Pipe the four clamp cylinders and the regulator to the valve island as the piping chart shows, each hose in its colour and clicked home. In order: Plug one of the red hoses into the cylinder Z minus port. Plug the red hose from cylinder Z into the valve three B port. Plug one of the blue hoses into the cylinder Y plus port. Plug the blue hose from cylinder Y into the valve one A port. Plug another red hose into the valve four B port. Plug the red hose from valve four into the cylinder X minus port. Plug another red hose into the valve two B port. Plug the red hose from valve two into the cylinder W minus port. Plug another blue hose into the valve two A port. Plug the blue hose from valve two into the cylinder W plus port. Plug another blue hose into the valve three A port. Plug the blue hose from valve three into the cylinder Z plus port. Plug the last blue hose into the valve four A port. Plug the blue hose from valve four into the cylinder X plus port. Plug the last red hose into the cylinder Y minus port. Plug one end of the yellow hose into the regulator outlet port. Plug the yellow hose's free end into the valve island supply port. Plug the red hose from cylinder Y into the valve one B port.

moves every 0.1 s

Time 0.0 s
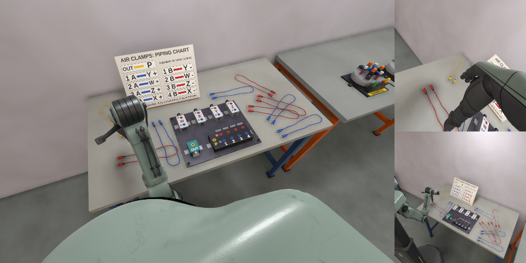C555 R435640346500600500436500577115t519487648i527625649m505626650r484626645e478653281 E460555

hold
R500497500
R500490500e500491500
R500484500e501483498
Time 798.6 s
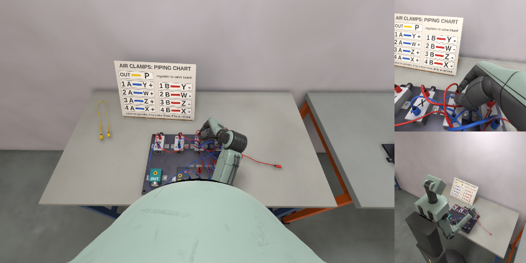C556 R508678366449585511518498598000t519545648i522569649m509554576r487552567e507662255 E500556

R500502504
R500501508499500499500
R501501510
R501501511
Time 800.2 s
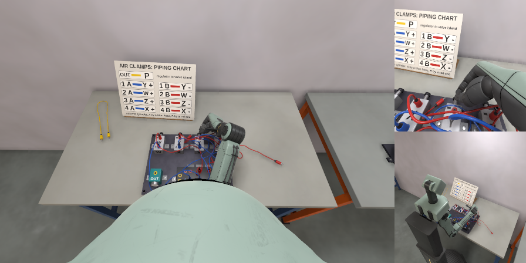C556 R509680375450586509518500598000t519550648i522564650m508552586r487548576e510660262 E500556

Ri501497499m501500496r500500497
Rr500501497
Ri500497499m500500498
hold
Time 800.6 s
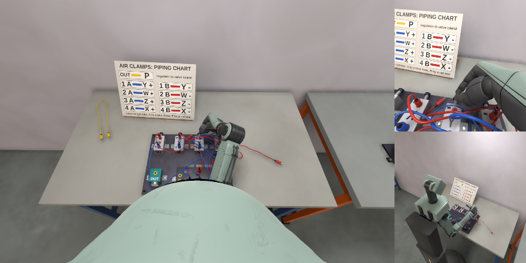C556 R509680375450586509518500598000t519549649i522565650m508552582r487549573e510660262 E500556

hold
R500498500500500499500
R500497501499500498500t500500499i500500499m500500501r500500501
R499496502499500497500t500493500i500506500m500500504r500499504
R499495502499500496500t500487500i499511500m500500507r500499506
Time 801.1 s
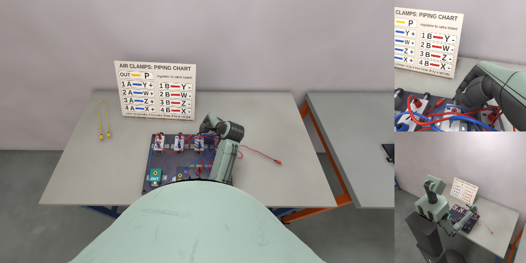C556 R509679375452588509518500598000t519548648i522566650m508552584r487549574e510660263 E500556

R499494500499500496500t500487500i499511500m500500506r500499506
R499495498499500497500t500492500i499507500m500500503
R499498494500500498500m500500501
R499500490
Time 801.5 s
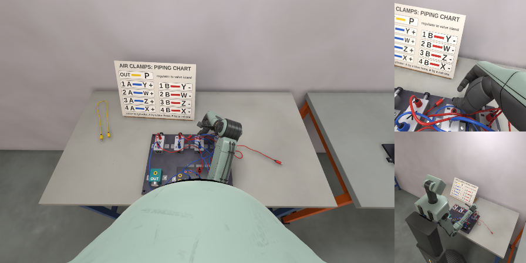C556 R509677375456590508518500598009t519536648i521576650m508552589r487548580e509660263 E500556

R499501488
R499502489
R499505493
R499507496
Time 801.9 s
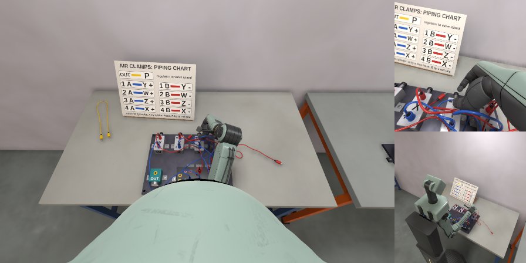C556 R508678370457590508518500598009t519536649i521576650m508552589r487548580e508661259 E500556

R500509499t500501500i499500500
R501508502
R501506505
R502503508
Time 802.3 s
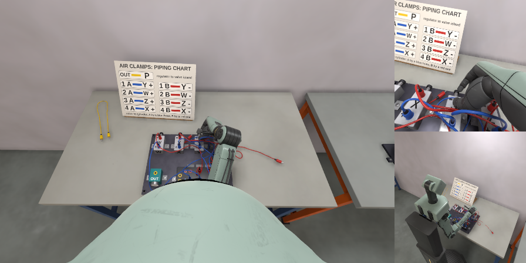C556 R508681370457590508518500598009t519537649i521576650m508552589r487548580e508661259 E500556

R502501510
R502501511
R503501511
R503501511
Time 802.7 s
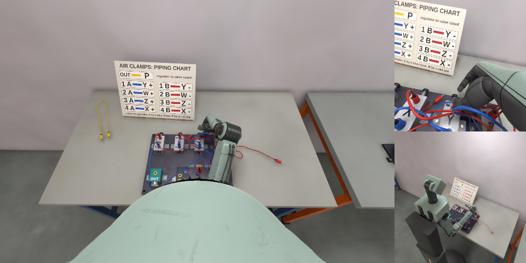C556 R509682375457590508518500598008t519537649i521576650m508552589r487548580e509660263 E500556

R503502510
R504503510
R505503510
R505504509
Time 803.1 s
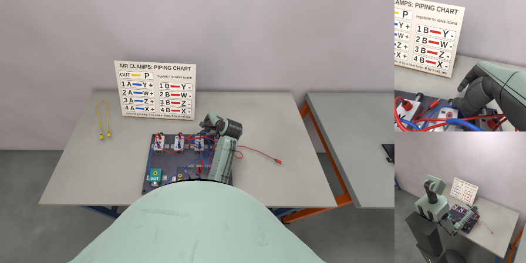C556 R511683380457590507518500598009t519537649i521576650m508552589r487548580e510659267 E500556

R504503509
R504503509
R503502510
R503501511
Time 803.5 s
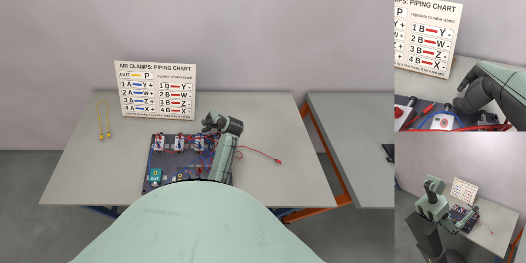C556 R513685384456590508518500598009t519537649i521576650m508552589r487548580e512658270 E500556

R502499510
R502497508
R501492505
R501487501
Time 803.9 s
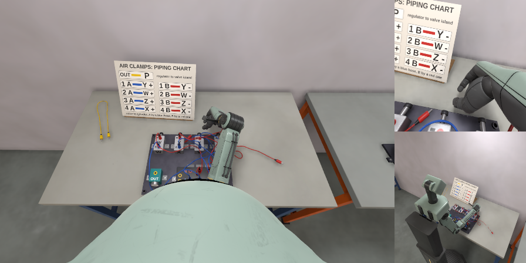C556 R514683388457590508518500598009t519537649i521576650m508552589r487548580e513657274 E500556

R500484498
R500482496
R500482494
R501483491
